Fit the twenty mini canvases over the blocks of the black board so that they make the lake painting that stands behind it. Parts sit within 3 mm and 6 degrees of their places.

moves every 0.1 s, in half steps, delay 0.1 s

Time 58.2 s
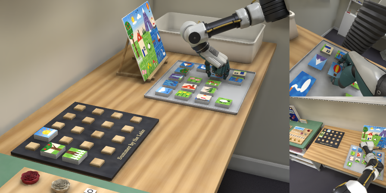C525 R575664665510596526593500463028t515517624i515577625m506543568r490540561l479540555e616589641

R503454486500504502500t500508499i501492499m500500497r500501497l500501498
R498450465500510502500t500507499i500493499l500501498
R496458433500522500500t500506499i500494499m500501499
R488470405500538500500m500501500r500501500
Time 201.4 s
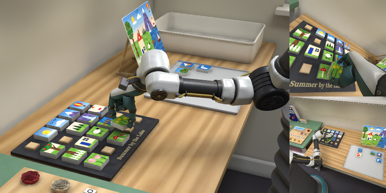C525 R484654541500600500422500562030t515516624i515577626m507545563r490543557l478542551e584618526

R463510409500462502500t501509499i501492499
R474514430500470500500t500511499i500490499
R484512455500480500500t500512499m500500499r499501499l500501499
R493504478
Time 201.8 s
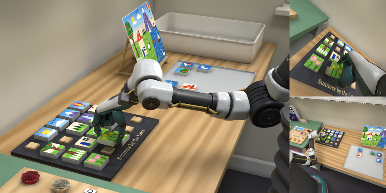C525 R477657524500600500408500540029t515516624i515577626m507545565r490542557l479541552e579623512

R500500492t500510499m500500498
Rt500507499i501491499m500500499
Rt500506499i501493499m500500501
R502496499500498500500t500505499i501494499r500499501l501499501
Rt500505499i501495499m500499503r500499502l501499502
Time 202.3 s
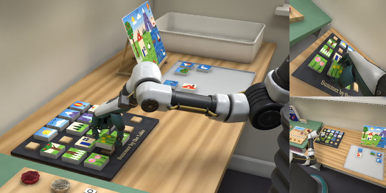C525 R476658522500600500408500538030t515516624i514577626m507545563r490543557l478542551e578623510

Rt500506499i501494499
R500498498t500510499i501491499l500500501
Rt501513499i502488499m500501499r500500499l500500499
Rt501514498i502487498m500501498r500501498l500501499
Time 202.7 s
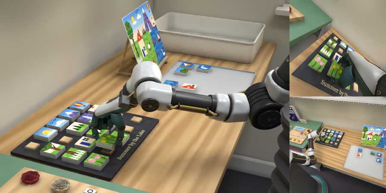C525 R476658522500600500407500538029t515516624i515577625m507544566r490542559l479541553e578623510

Rt501513498l500501498
Rt501511498i501488498m500500498
Rt501510499i501489499r500500499
Rt501510499i501490499
Rt501509499
